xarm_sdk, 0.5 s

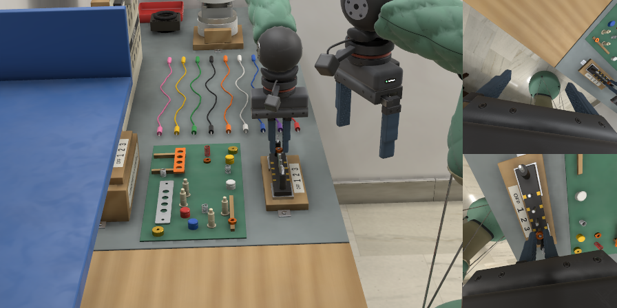R 589 -135 68, 0 0 -100, 92 -39 0, 15. L 630 225 266, 0 0 -100, 0 -100 0, 110. Camera 1232 1108 790, -35 -81 -47, -91 41 -2
right.set_servo_cartesian([589.2, -134.9, 68.4, -179.9, 0.0, 67.2])
right.set_gripper_position(115)
left.set_servo_cartesian([630.1, 225.1, 265.7, -179.9, 0.1, 0.1])
left.set_gripper_position(850)

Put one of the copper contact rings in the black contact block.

right.set_servo_cartesian([589.6, -135.2, 42.8, -179.9, 0.1, 67.2])
right.set_gripper_position(231)
left.set_servo_cartesian([630.3, 225.0, 265.6, -180.0, 0.2, 0.1])
